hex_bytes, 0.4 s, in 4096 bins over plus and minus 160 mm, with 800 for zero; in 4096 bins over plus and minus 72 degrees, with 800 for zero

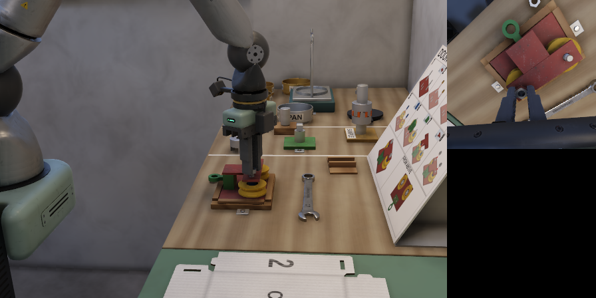R 39 383 1013, 0 100 0, 65 0 76, 16. Camera 459, -1 32 95, 100 4 0

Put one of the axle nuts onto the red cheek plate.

7FE7FB804801802DC1FFF
